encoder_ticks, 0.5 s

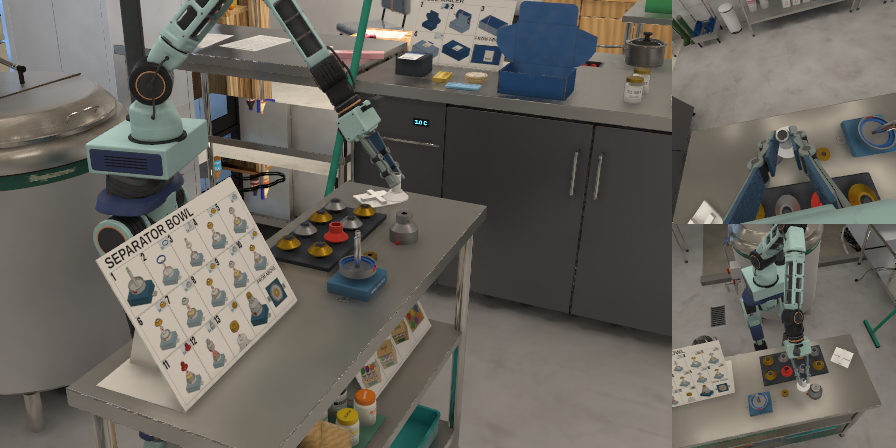R joints -22 36 -35 107 -107 -16 -61, 663 -76 190, 58 -10 -81, -15 -99 1, 21. Torso joints 438. Base. Camera 965 -1818 864, -22 88 -41, 97 24 0
1802,2456,1645,3268,835,1866,1357,21,438,0,0,2048

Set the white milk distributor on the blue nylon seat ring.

1856,2452,1548,3258,783,1810,1429,11,438,0,0,2048
